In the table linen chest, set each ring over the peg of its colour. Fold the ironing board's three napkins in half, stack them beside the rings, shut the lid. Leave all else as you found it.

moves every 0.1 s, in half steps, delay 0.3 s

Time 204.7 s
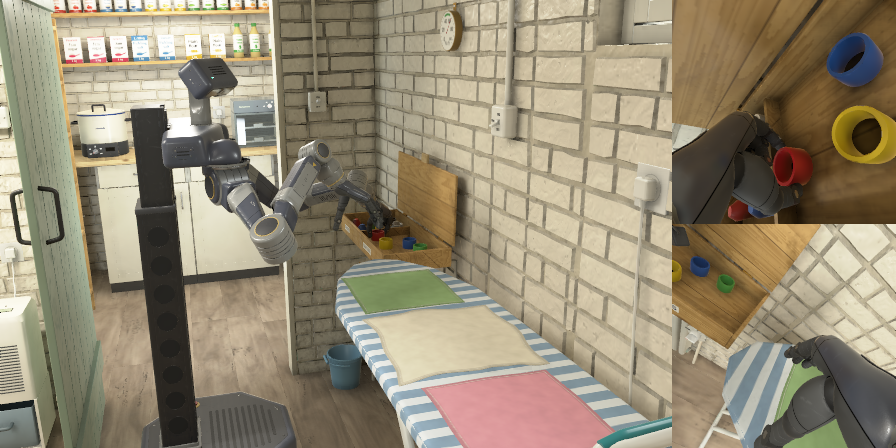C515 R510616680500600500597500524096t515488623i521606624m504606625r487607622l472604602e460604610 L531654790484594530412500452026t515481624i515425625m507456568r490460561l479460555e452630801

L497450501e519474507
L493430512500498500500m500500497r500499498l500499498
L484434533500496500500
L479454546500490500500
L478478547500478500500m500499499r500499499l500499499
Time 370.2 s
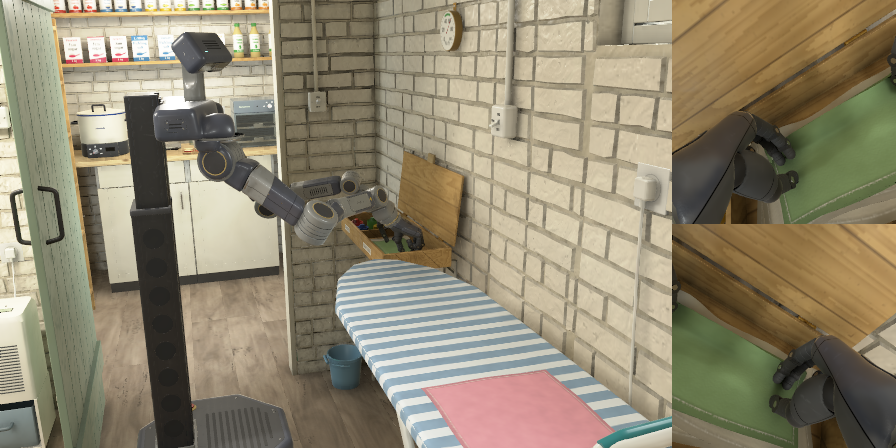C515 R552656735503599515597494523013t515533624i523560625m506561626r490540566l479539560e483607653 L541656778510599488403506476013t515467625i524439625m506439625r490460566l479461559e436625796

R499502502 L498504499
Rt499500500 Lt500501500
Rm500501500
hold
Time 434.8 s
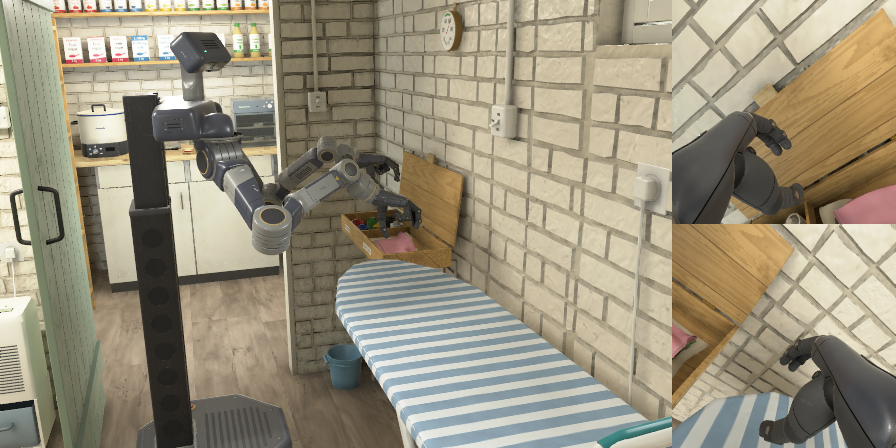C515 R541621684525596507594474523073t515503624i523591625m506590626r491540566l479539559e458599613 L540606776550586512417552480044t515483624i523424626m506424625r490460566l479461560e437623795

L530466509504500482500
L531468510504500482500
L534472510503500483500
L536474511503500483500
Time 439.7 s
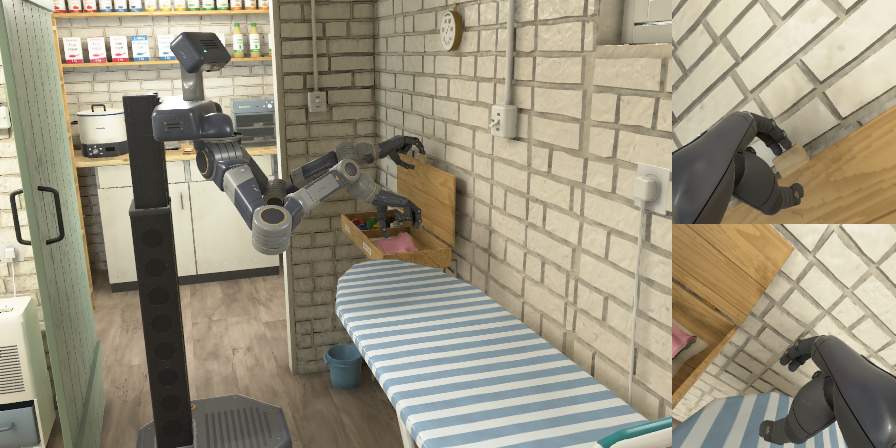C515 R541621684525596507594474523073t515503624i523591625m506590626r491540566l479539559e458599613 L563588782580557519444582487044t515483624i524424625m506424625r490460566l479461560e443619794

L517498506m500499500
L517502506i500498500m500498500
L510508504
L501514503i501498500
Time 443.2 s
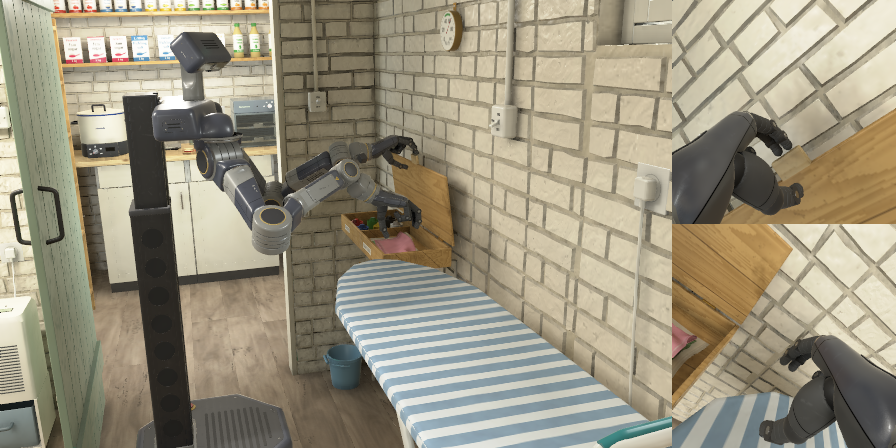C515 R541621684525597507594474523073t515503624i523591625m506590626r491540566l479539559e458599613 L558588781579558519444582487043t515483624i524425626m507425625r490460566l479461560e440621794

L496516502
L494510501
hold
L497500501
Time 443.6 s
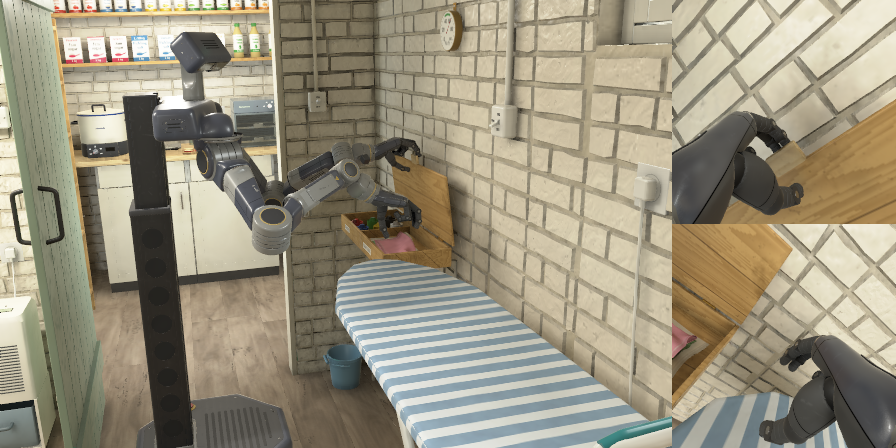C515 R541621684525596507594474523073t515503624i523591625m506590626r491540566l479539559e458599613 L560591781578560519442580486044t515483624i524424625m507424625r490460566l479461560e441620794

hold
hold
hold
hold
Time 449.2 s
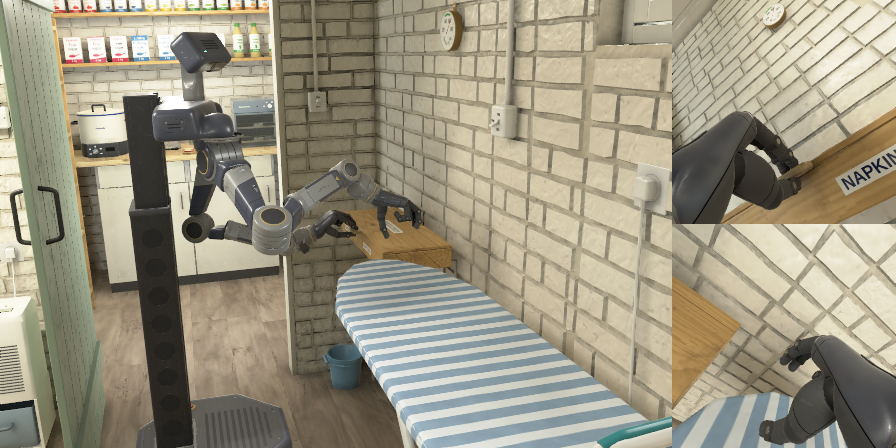C515 R541621684525597507594474523073t515503624i523591625m506590626r491540566l479539559e458599613 L510643769592531522470595493006t515475625i523453625m508453625r490457556l478459551e379639768

hold
hold
hold
L494506499t501494499i500502499m499505497
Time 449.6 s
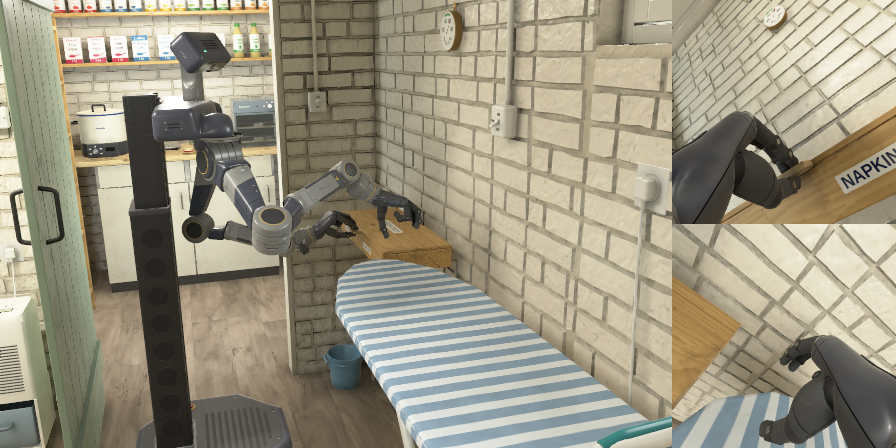C515 R541621684525596507594474523073t515503624i523591625m506590626r491540566l479539559e458599613 L510643769593530522471595493006t516473625i523452625m507452626r490457556l478459551e379639768

L493508500t501500500i500499500m501500500
L494510499t500502500i500499500m500499500
L496512500t500503500i501494502m500498500
L496512500t500505500i501494501m500498499
L497512498t500507500i500491499m500491498r500501502l500501502
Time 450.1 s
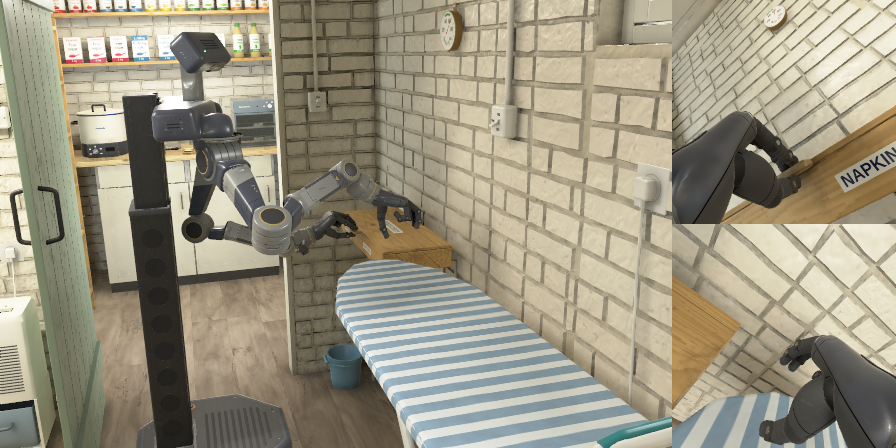C515 R541621684525596507594474523073t515503624i523591625m506590626r491540566l479539559e458599613 L509644769593530522471595493008t516473625i524450625m508450627r490457556l478459551e379639768

L498508499t499512500i500477498m500477498r500503503l501503503
L496504500t499518499i500470494m497470496r500502506l500502505
L488498500t499523499i498468495m497471497r500501504
L480496497t500519499i499479499m498480499l500500502
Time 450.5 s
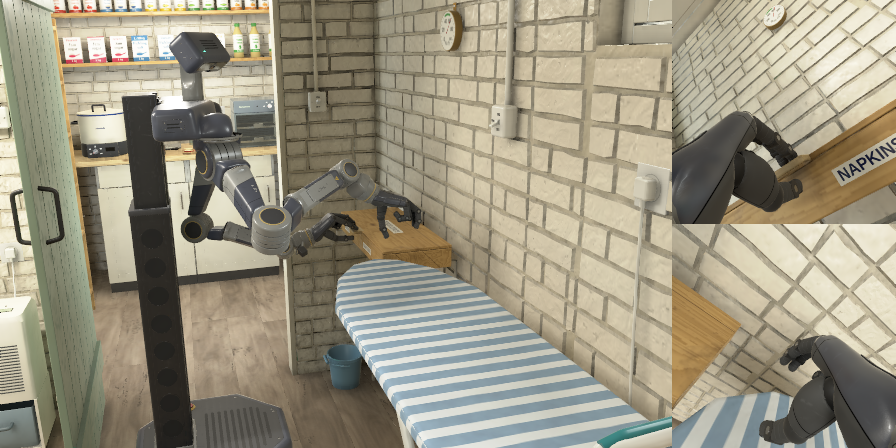C515 R541621684525596507594474523073t515503624i523591625m506590626r491540566l479539559e458599613 L508646769593531522470595493024t516479625i524441627m508440626r490458557l478459552e378639768

L473496495t500510500i499492502m500491501r500500502l501500502e480494509
L465496495t500501500r500500502e474494515
L463492496497500505500t500495501i501501502r500500502e468490510
L464488497497500512500r500500502l500500502e461486506
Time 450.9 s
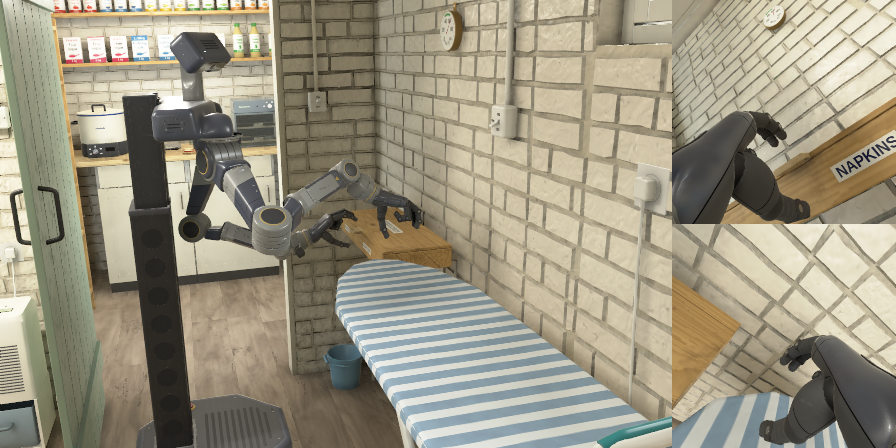C515 R541621684525596507594474523073t515503624i523591625m506590626r491540566l479539559e458599613 L506646768592531522470595493082t515503624i523406623m506407624r490460562l478461556e376638768

L464484497498500515500t500497500r500500502
L465482499495498516500r500500502
L467478500495498516500
L467474500498500515500
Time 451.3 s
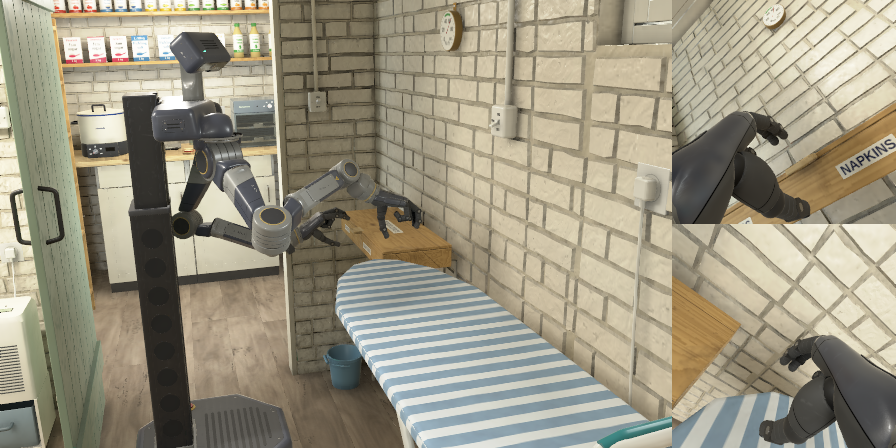C515 R541621684525596507594474523073t515503624i523591625m506590626r491540566l479539559e458599613 L498644767590537522464593492079t515500625i524406626m506406625r490460564l479461558e369636770

L466470502498500515500
L469470504496500514500
L480480502
L493492500499500502500
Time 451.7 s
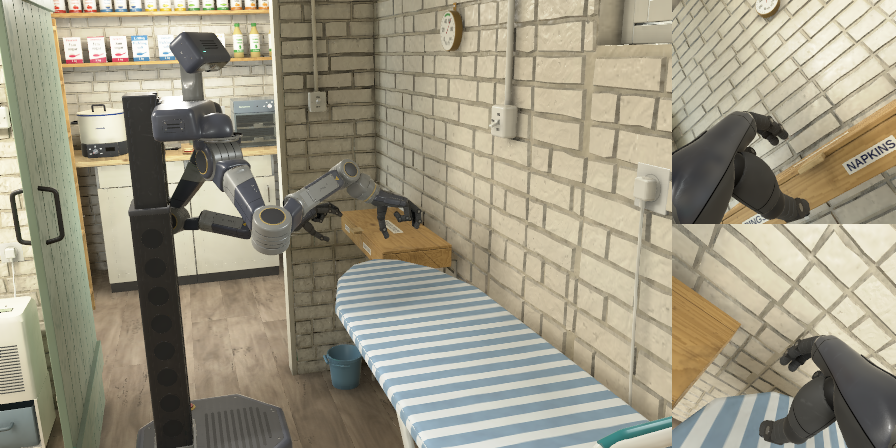C515 R541621684525597507594474523073t515503624i523591625m506590626r491540566l479539559e458599613 L490640766585548521453587489078t515500624i524406626m506406625r490460566l479461559e359631767

hold
hold
hold
hold
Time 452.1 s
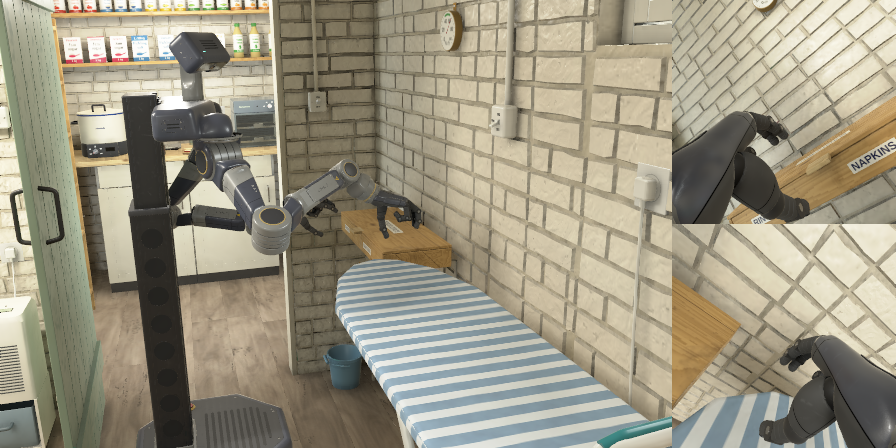C515 R541621684525596507594474523073t515503624i523591625m506590626r491540566l479539559e458599613 L487636766582553520448585488079t515500624i524406626m506406625r490460566l479461559e354628762

hold
hold
hold
hold
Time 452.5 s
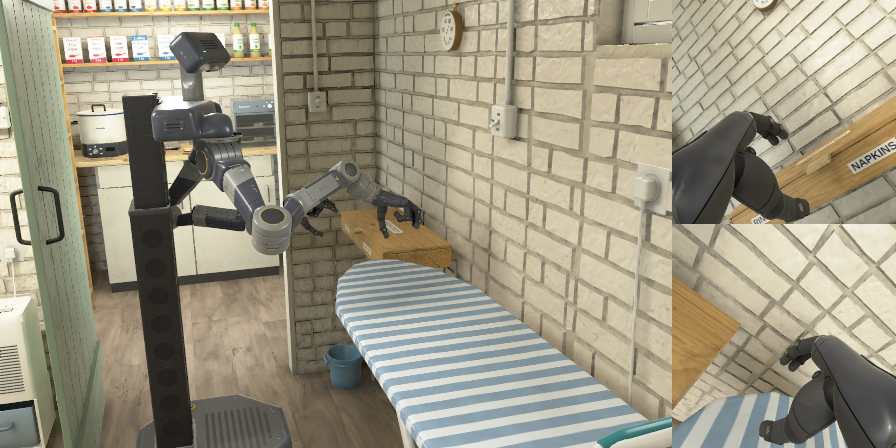C515 R541621684525596507594474523073t515503624i523591625m506590626r491540566l479539559e458599613 L487636767582553520448585488079t515500624i524406626m506406625r490460566l479461559e354628762

hold
hold
hold
hold
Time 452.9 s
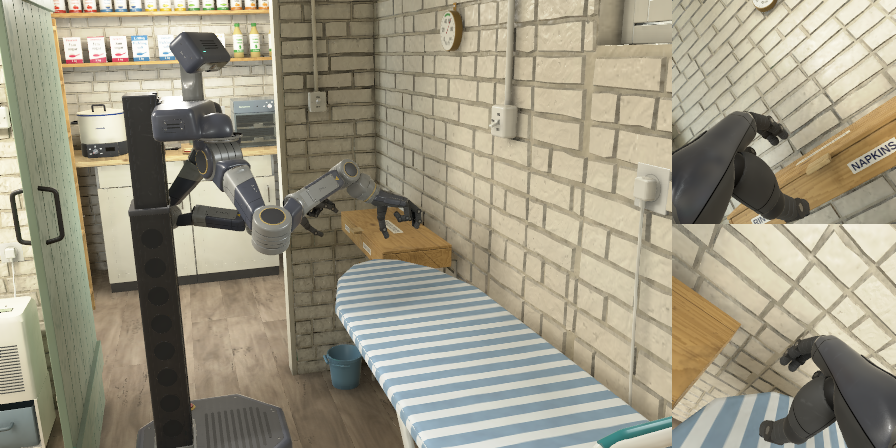C515 R541621684525596507594474523073t515503624i523591625m506590626r491540566l479539559e458599613 L487636767582553520448585488079t515500624i524406626m506406625r490460566l479461559e354628762

done
